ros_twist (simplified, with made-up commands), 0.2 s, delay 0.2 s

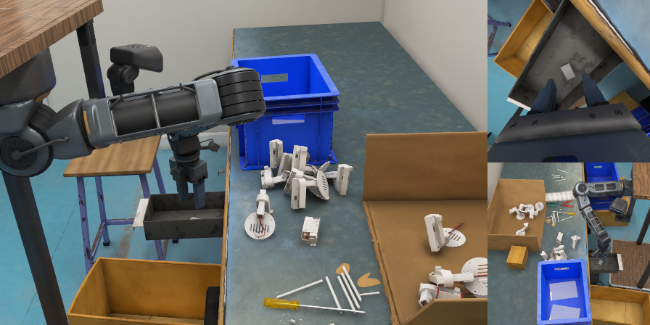R 505 369 86, 0 0 -100, 85 -52 0, 51. Camera 867 -854 881, -15 87 -48, 99 14 -5

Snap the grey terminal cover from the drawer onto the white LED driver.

twist: {linear: {x: -0.009, y: -0.001, z: -0.008}, angular: {x: -0.01, y: 0.00, z: 1.96}}
gripper: {position: 0.051}
